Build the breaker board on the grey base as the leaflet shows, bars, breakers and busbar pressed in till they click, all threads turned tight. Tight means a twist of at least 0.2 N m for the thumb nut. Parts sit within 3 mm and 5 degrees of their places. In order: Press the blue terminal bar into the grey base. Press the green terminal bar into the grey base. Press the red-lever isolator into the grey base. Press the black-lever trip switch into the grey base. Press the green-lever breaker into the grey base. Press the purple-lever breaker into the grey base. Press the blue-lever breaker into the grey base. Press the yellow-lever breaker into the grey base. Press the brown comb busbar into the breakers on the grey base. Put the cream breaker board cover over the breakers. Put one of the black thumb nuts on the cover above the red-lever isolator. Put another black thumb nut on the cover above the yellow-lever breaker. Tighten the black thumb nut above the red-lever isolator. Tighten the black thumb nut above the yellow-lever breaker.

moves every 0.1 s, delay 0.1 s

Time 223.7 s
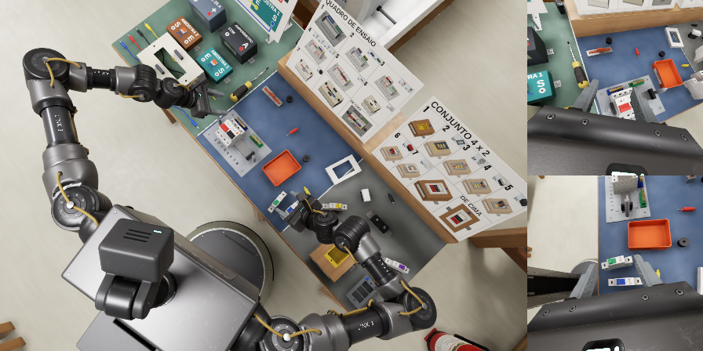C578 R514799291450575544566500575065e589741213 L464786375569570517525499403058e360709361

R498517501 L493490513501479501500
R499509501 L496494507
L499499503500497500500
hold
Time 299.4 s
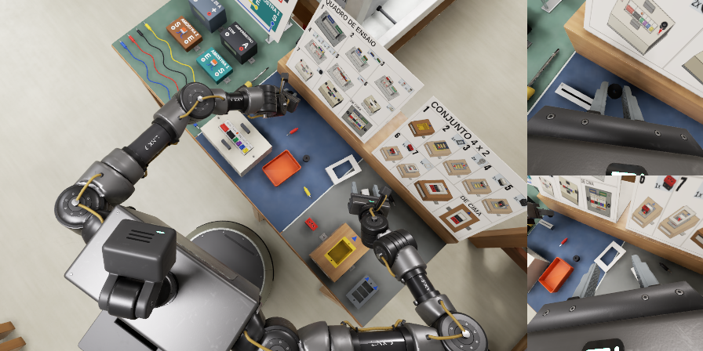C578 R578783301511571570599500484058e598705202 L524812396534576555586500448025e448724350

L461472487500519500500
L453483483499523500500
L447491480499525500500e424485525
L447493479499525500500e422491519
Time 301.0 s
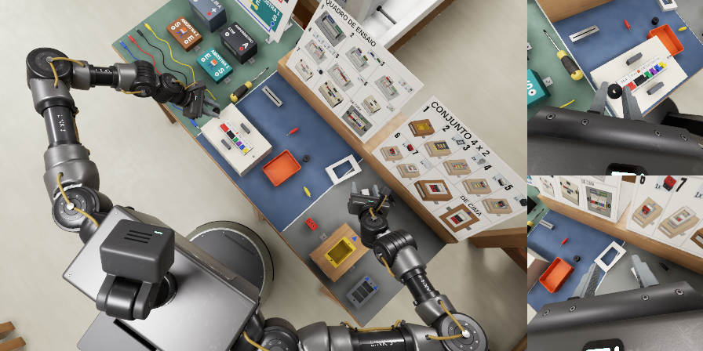C578 R578782301511571570599500484058e598705202 L458798371565576496493500400025e362710362

L500514500
L500512499
L500508500
hold
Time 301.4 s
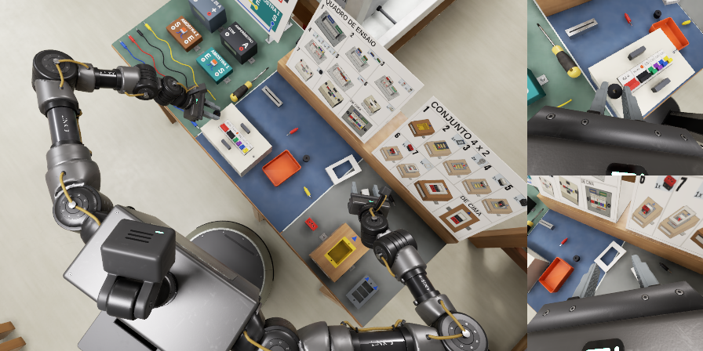C578 R578783301511571570599500484058e598705202 L458803371565576495493500400025e363713362

hold
hold
hold
L500501498
L501503497
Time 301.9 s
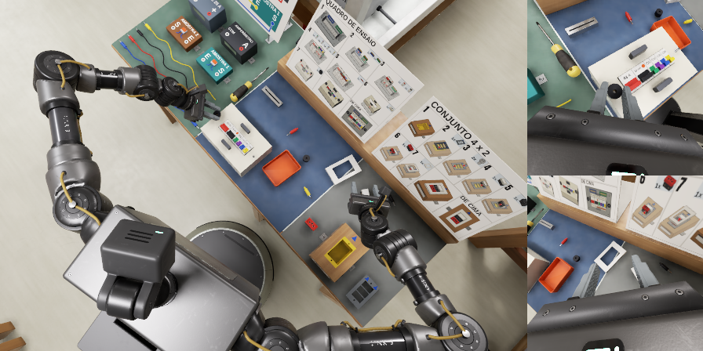C578 R578783301511571570599500484058e598705202 L458804371565576496493500400025e363713362

L501504497499500501500
L501504499
L500505500
L500507500
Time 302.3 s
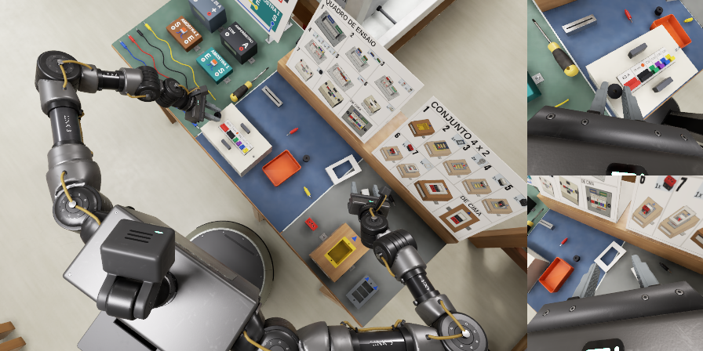C578 R578783301511571570599500484058e598705202 L458805371564577495493499400025e364714362

L500507500
L499507500
hold
hold
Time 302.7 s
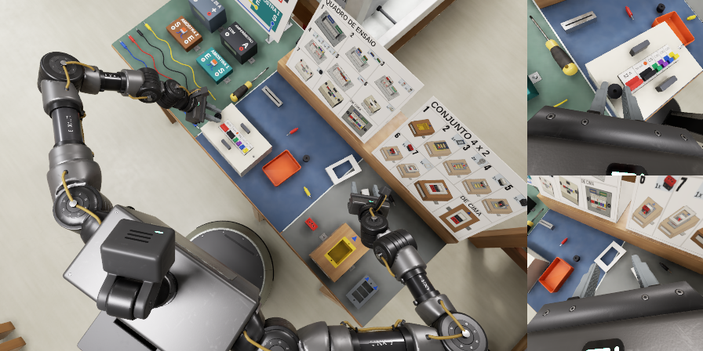C578 R578782301511571570599500484058e598705202 L458808371564576495493500400025e365715362

L499503499500500500510
L499503499500500500506
hold
hold
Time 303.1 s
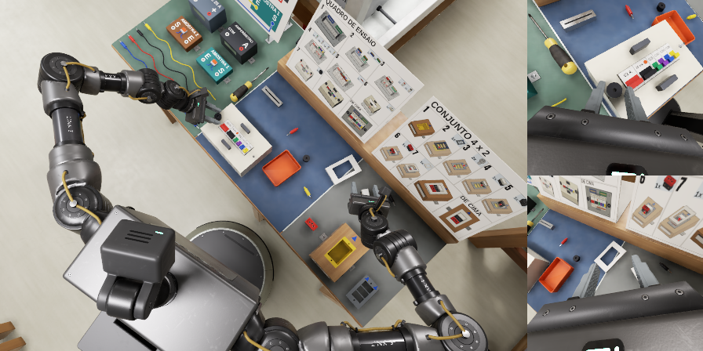C578 R578783301511571570599500484058e598705202 L458809371564577495493499400031e365716362

R499500501499499500500 L501497501500499500500
R492504506496494498500 L502489503501494499500
R484508513492488496497 L503480507501487498500
R475514521488481494500 L504471510501480497500
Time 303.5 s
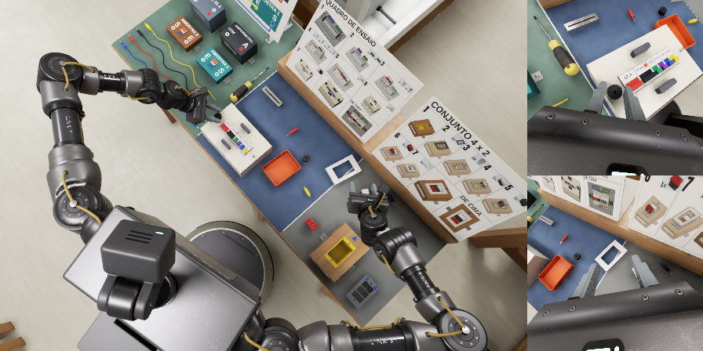C578 R576784303508573568599498490058e598704204 L458806371565576499498500400031e364715362

R469516526484477493500 L504466513501477497500e488488497
R466518529482474492500 L504462514501474496500e491486498
R467518528482474491496 L505462514501474496500
R467518528483474491500 L504465512501476496500
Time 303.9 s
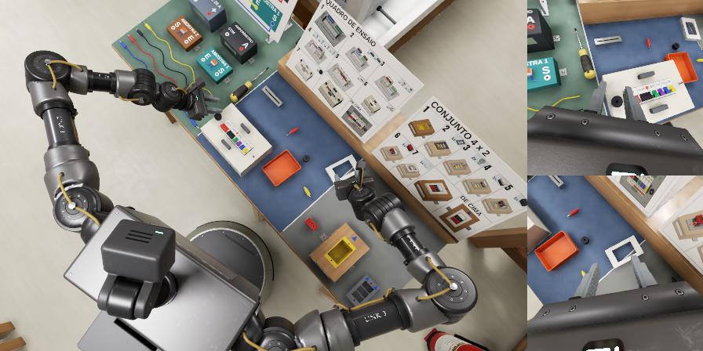C578 R563791314496587549596489527051e593700233 L460791377565573524534500406031e359710361

R467518527483473491500e464489572 L504470510501480497500
R468517527482474492500 L502482506500488498500
R468517527482474491496
R468518527482474491500 L499500501500499500500
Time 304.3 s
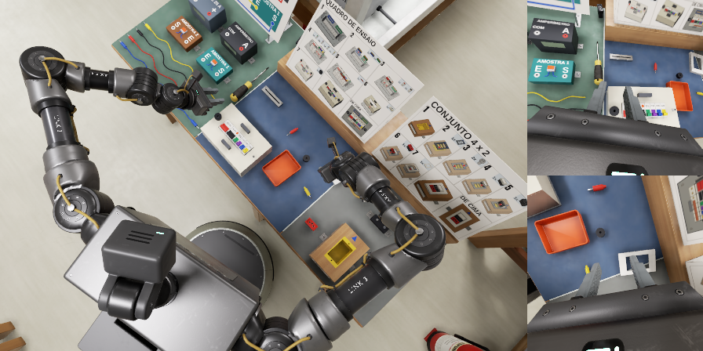C578 R550798325493597525578490562047e577697261 L461782380561570536551499414031e360707361

R469519527483474491500
R473522524485477492500e437520552 L500500499
R479527519488481494500e444532538
R487533511493489497500e462537522
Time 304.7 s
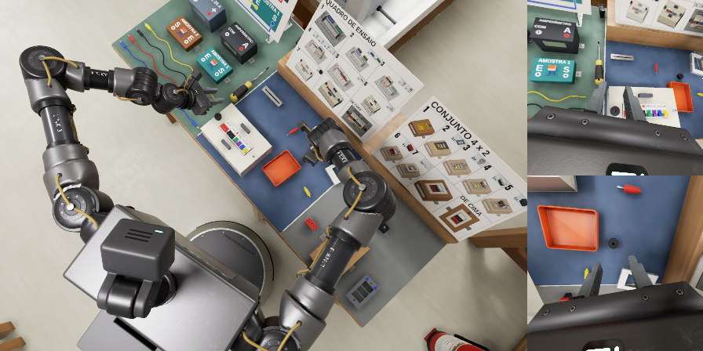C578 R540806334498600504556498583047e558701278 L461783380561570536551500414031e360707361

R496534504e480534511
R501531500500500499500
R501524499
R500515500
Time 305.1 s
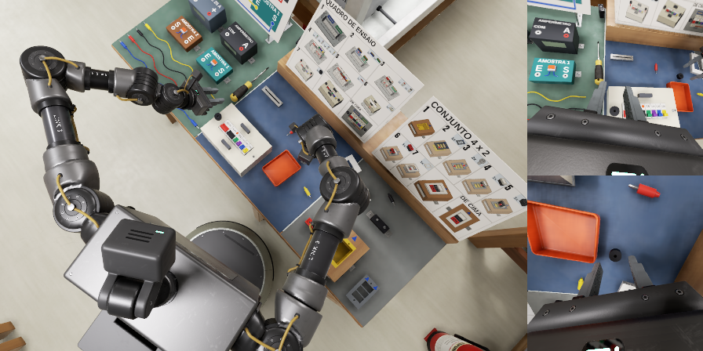C578 R538818336500600499550501587047e547714284 L461782380561570536551500414031e360707361

R500506500
hold
hold
hold
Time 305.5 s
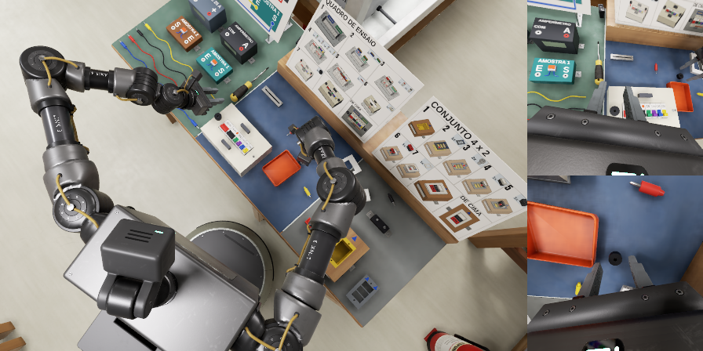C578 R538821336500600500550500587047e546717285 L461783380561570536551500414031e360707361

hold
hold
R500507500
R500514500e496517499
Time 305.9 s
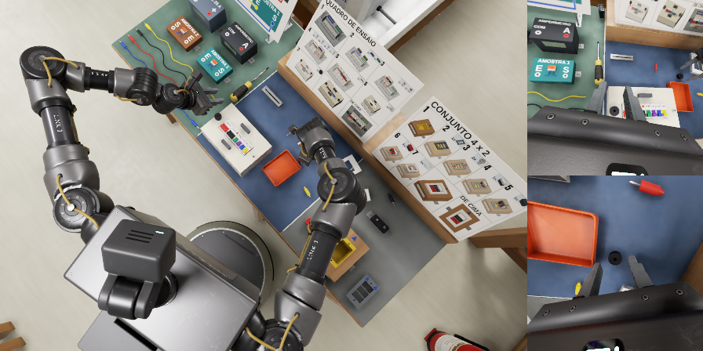C578 R538821336500600500550500587047e545717285 L461782380561570536551500414031e360707361

R500519499e495521498
R501516500
R500510500500499500500
hold
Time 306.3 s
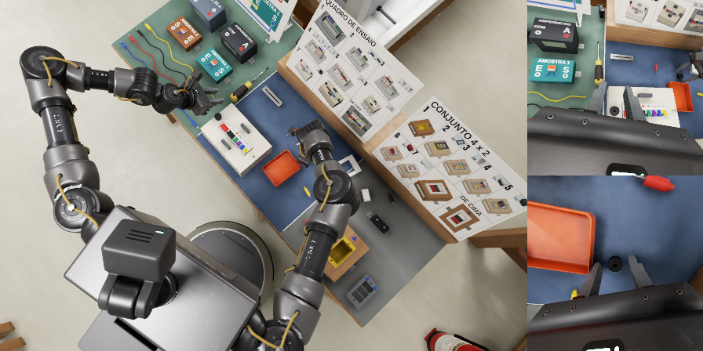C578 R538828336500600500550500587047e543724284 L461783380561570536551500414031e360707361

hold
R500500500500500500466
hold
hold
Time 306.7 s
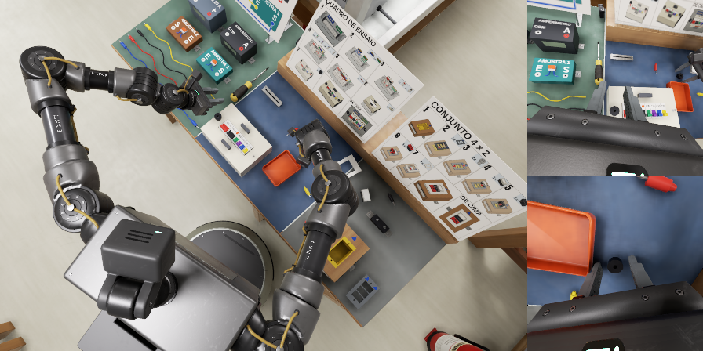C578 R538828336500600500549500587047e543724284 L461782380561570536551500414031e360707361

hold
hold
hold
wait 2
R500485500
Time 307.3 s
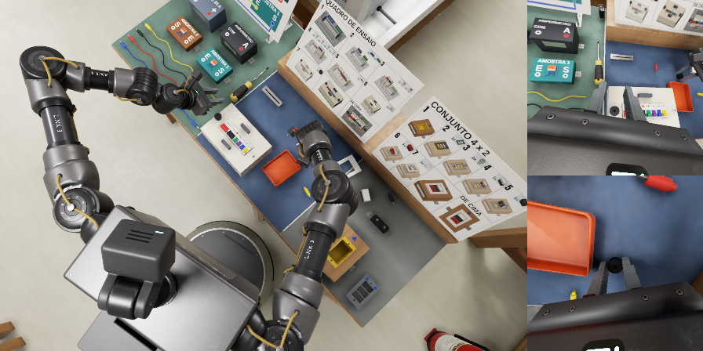C578 R538828336500600500549500587025e543724284 L461782380561570536551500414031e360707361

R500470500
R497453500500499500500
R491448498500496501500
R478450498500491501500
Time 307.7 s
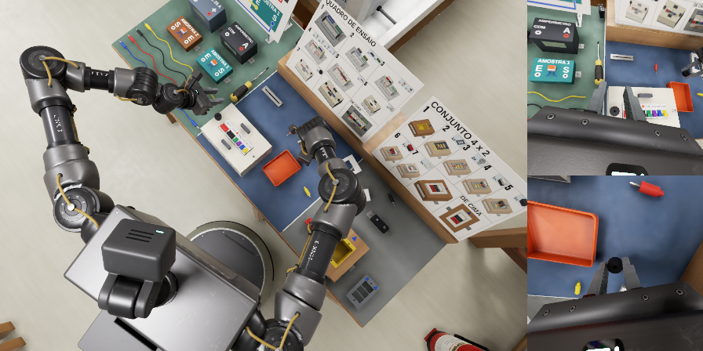C578 R537815336500600500549500587025e549712284 L461783380561570536551500414031e360707361

R466460498500486500500
R456473498499482500500
R451483498499480500500
R450490497499479500500
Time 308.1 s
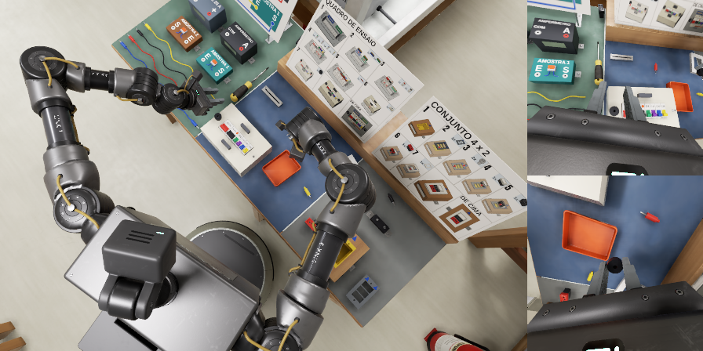C578 R524801335500600500530500595025e544701286 L461782379561570536551500414031e360707361

R451492497500479500500
R451492497500479500500
R452492498500479500500
R454495498500480500500
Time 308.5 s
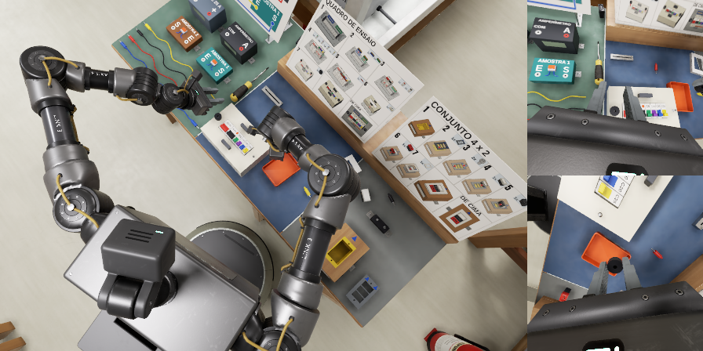C578 R506798335500600500506500600025e536699289 L461783380561570536551500414031e360707361

R459499498500483501500
R472505498500489501500
R486510499500494500500
R496513500
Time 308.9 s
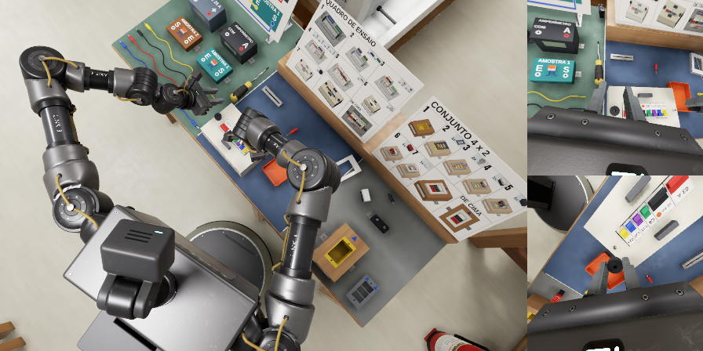C578 R490797334500600500482500598025e526698293 L461783380561570536551500414031e360707361

R499514500
R500514500
R500513499
R500509500
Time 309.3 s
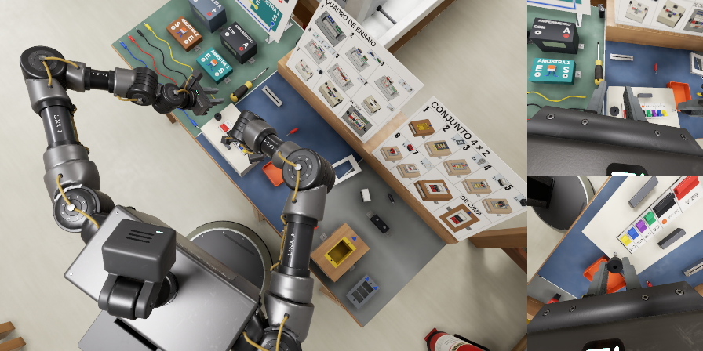C578 R489803334500600500481500598025e523702293 L461782380561570536551500414031e360707361

hold
hold
hold
hold
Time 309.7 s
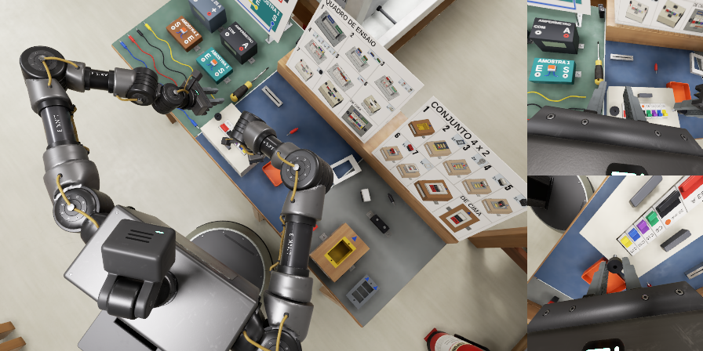C578 R489805334500600500481500598025e523703293 L461782380561570536551500414031e360707361

R498502499
R497505500
R498506500
R500504500
R500505499
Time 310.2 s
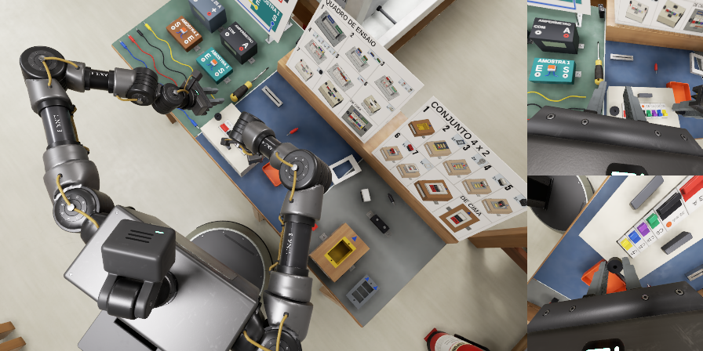C578 R488807334500600500481500598025e522705294 L461783380561570536551500414031e360707361

R501506499e502509499
R500507500e504512499
R500507500e503512499 Le500498499
R500505500
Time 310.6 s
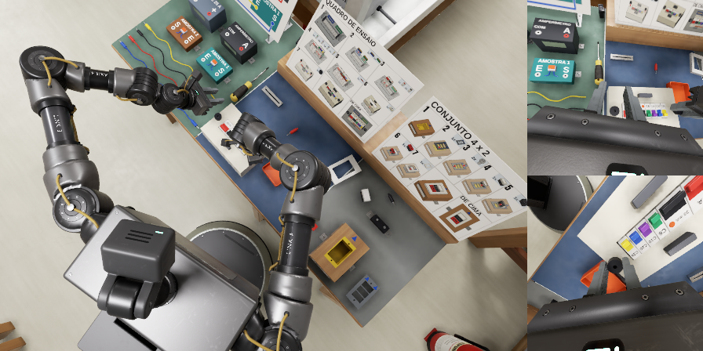C578 R489809334500600500481500598026e523709293 L461783379561570536551500414031e360708361

hold
hold
hold
hold
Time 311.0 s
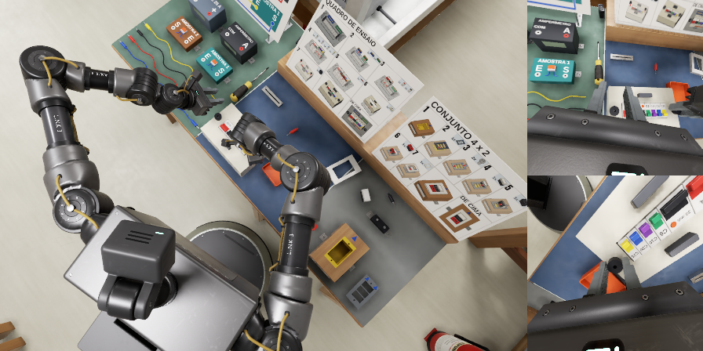C578 R489809334500600500481500598025e523709293 L461782379561570536551500414031e361706361

L499501500497492502500
L498503500495484503500
L498504499492477504500
L497506499491474505500
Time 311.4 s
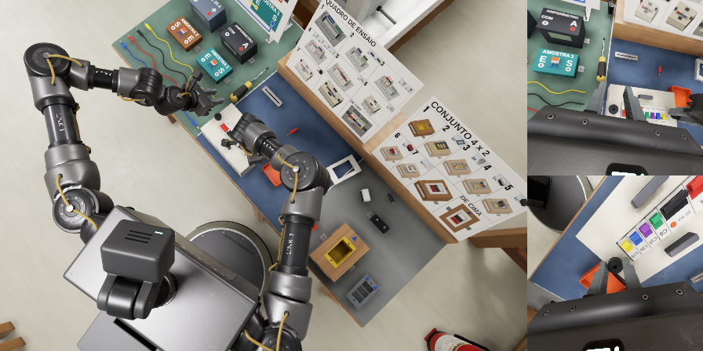C578 R489809334500600500481500598025e523709293 L460783379554574541562497422031e364705363

L496505499490471505500
L496505499491470505500
L496505498491470505500e561479507
L495505497490470505500e558482504
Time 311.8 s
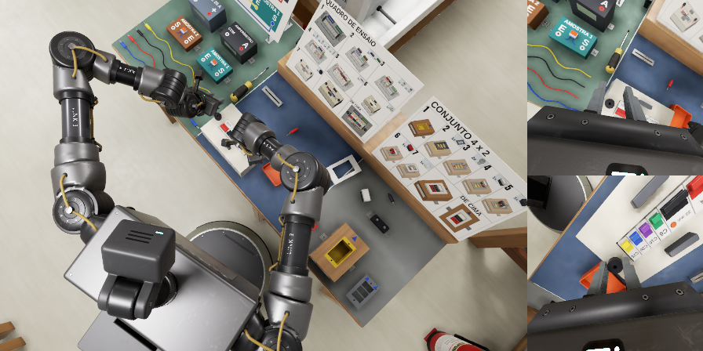C578 R489809334500600500481500598025e523709293 L459786379530583547589493456031e387698368

L495505497489470505500
L495506496489469504500
L496505496489469502500
L497505495490470501500e528492497
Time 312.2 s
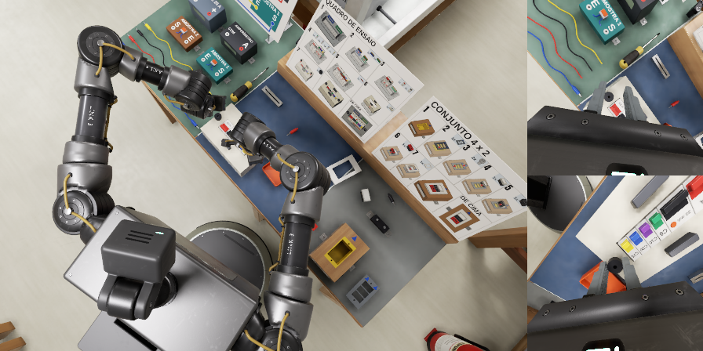C578 R489809334500600500481500598025e523709293 L457788377507591542600493497031e403695368

L497505495490471500500e521490497
L498505495490471499500e514495498
L498505494490470497500e508502499
L498505494490470496503
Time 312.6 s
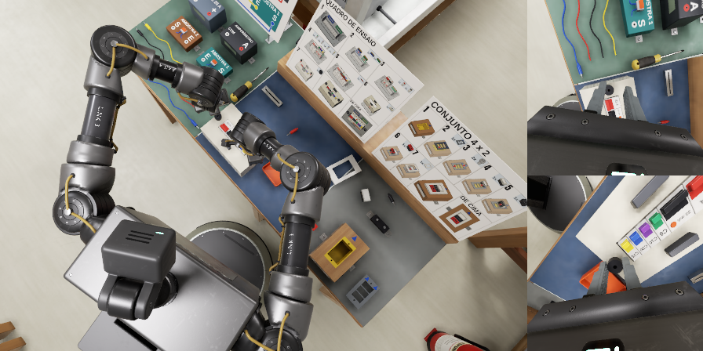C578 R489809334500600500481500598025e523709293 L456790375496595531595494532031e409693367

L498505494491471495500
L499505494491471494500
L500505494491471494500
L501505495491471493500
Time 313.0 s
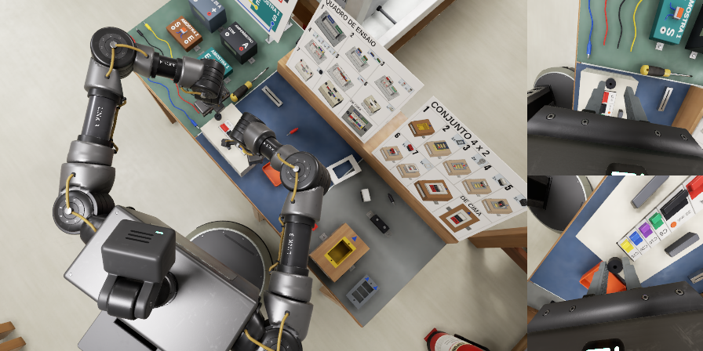C578 R489809334500600500481500598025e523709293 L455792373493599514570495571034e407697367

L501506495492471493500
L501508495492472494500
L500515496494478495500
L501521498496485496500e494514501
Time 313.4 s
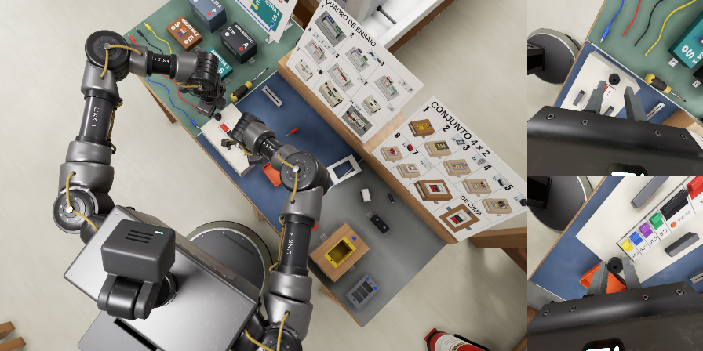C578 R489809334500600500481500598025e523709293 L456795371498600502539499592034e402702368

L500524499498493498500
L500521499
L500513499
L501506500
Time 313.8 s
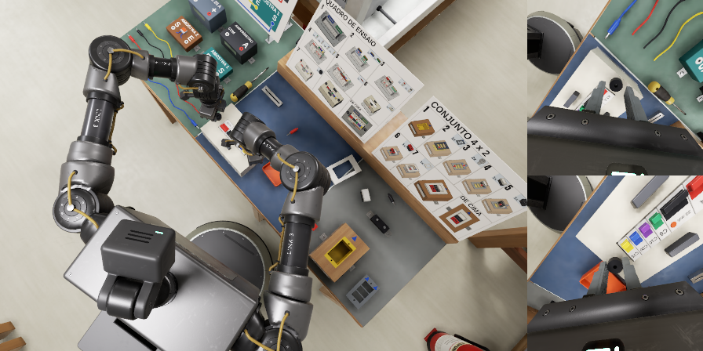C578 R489809334500600500481500598025e523709293 L456803370500600500533500594034e402706368

hold
hold
hold
L501505501
L501511502
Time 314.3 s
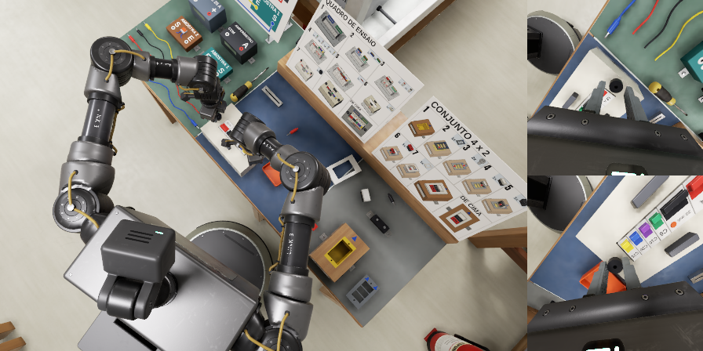C578 R489809334500600500481500598025e523709293 L456804371500600500533500594034e402707368

L502514502
L502513502500499500500
L501508501
L500504501
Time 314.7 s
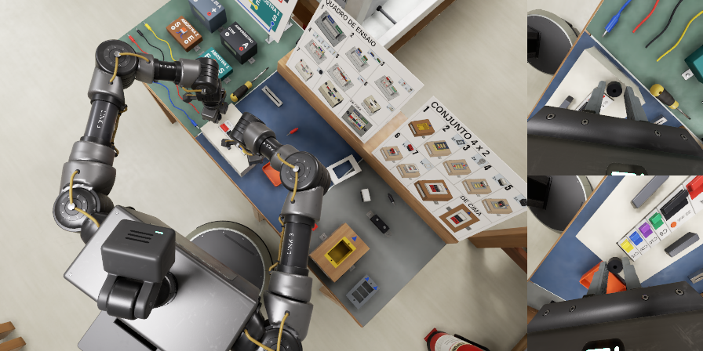C578 R489809334500600500481500598025e523709293 L457809371500600500532500595034e403710368

hold
L500500500500500500480
hold
hold
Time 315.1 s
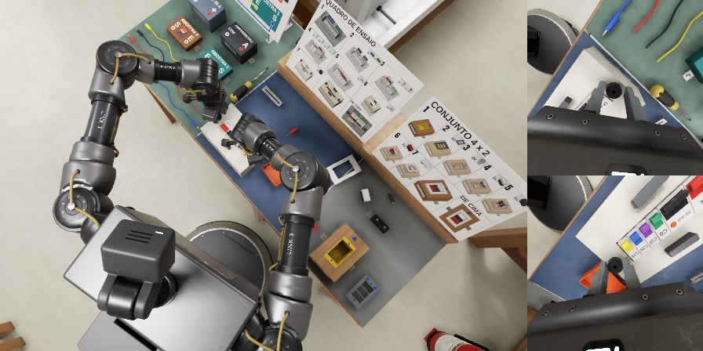C578 R489809334500600500481500598025e523709293 L457809371500600500532500595026e404711368

hold
hold
R500502499500499501500
hold
hold
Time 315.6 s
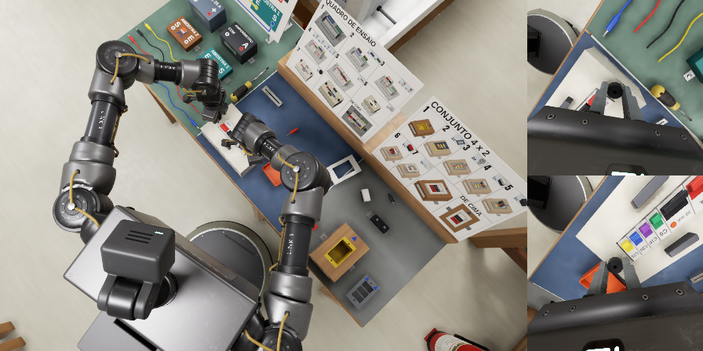C578 R489809334500600500480500598025e523709293 L457809371500600500532500595026e404711368

R499502499500516500500 L500500502500513500500
R499502499500534500500 L500500501500527500500
R499502499500548500500 L500500501500538500500
R499502499500553501500 L500501501500542500500e504492500
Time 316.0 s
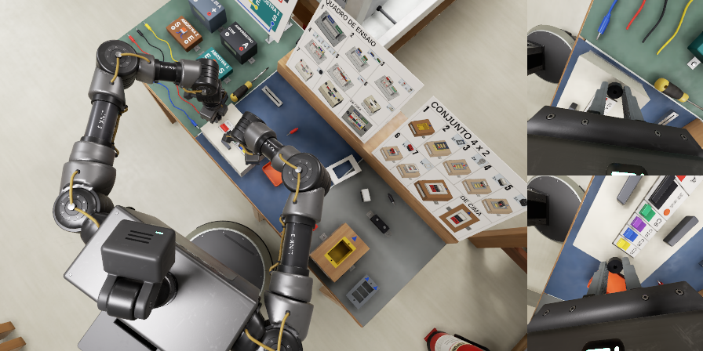C578 R489809334500600500509500600025e524711293 L457809371500600500553500585026e404710368

R500502499500557501500 L500501501500545500500
R500502499500557501500 L500501500500545500500
R500502499500557500500 L500501500500545500500e506491500
R500502499499558500500e500510498 L500502500500545500500
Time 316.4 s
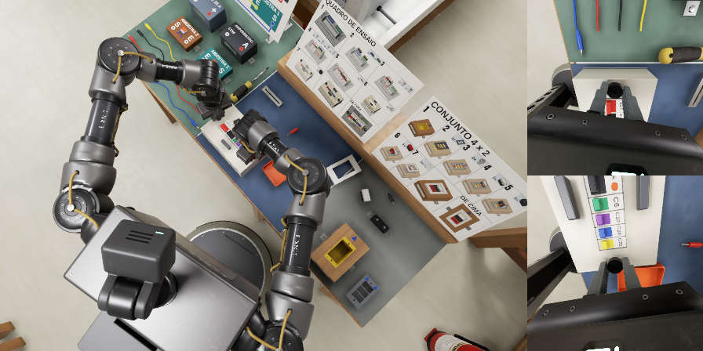C578 R489809334500600501581500559025e526718292 L457809371500600500595500532026e406706368

R500502499499558501500e501505499 L499502500500545500500
R500502499499558500500e500501499 L499502499500545500500
R499502499499558500500e499501499 L499502499500546500500e501498501
R500502499499558501500e500504500 L499502499500545500500
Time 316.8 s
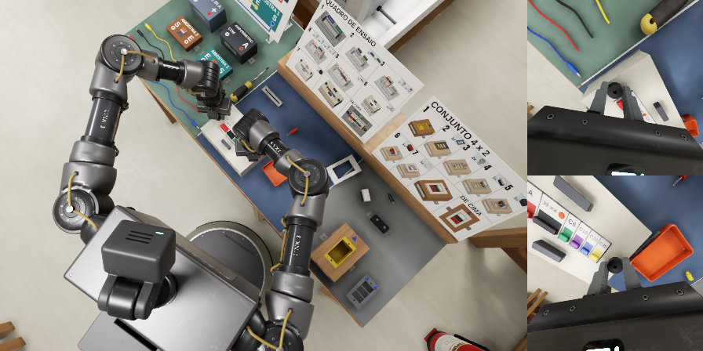C578 R489810334500600500599500484025e526719291 L457809371500600500596500471026e408703367

R500502499500558501500e500503501 L499502499500545500500
R500502499500558501500e501502501 L498502499500545500500e497503501
R500502499500558500500e500501500 L498502499499546500500
R499502499500558500500e500500500 L498502500499545500500e499503501
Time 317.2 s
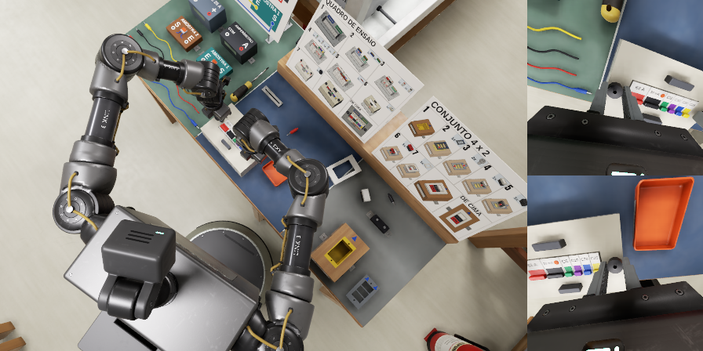C578 R489810334500600501567500425025e526719291 L457809371500600500567500426026e408702367

R499502499500558501500 L498502500500545500500e498503500
R500502499500558501500e500502501 L498502500500545500500
R499502499499557501500e500499500 L498502500500545500500e500501500
R500502499499557501500e501499500 L498502500500545500500e498503500
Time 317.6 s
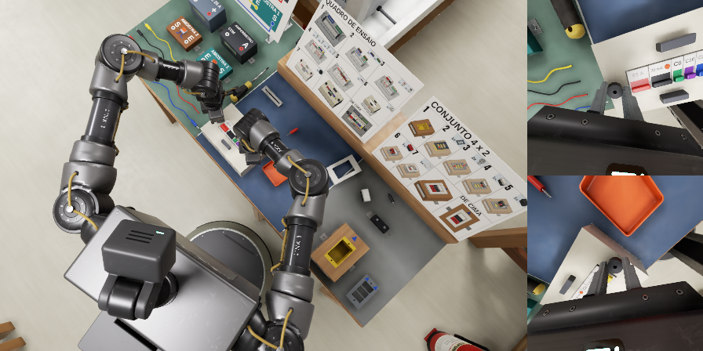C578 R489810334500600501485500401025e526719291 L457809371501600500504500400026e408703367

R499501499500558501500e501500501 L498502500500545500500
R499501499500558500500e500501500 L498502500500545501500e501501500
R499501499499558500500e498501500 L498501501500545501500e501501501
R499500499499558501500e500501500 L498501501500545500500
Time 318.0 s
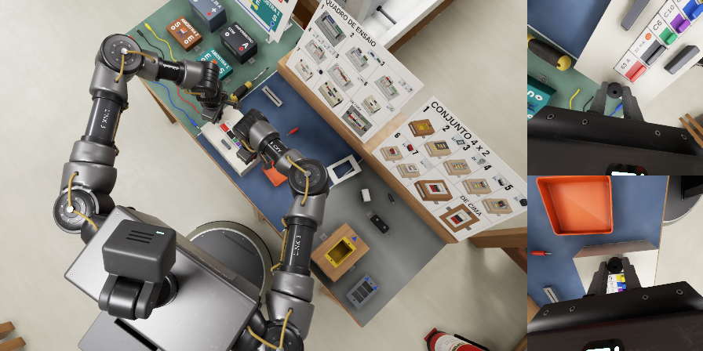C578 R489810334500600501426500432025e526719291 L457809371500600500453500412026e408703367

R499500499499559501500e501502499 L498501501500546500500
R499500499499556501500e501502499 L498500501500544501500
R499500499500547501500e501502500 L498500501500537501500
R499499499500537501500 L498500501501528500500
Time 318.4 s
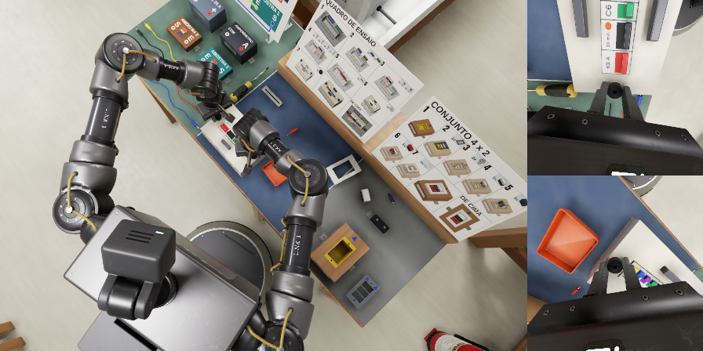C578 R489810334500600501400500510025e526720291 L457809371500600499408500460026e409700367

R499499499500522501500 L498500501501516500500
L498500502500507501500
hold
hold
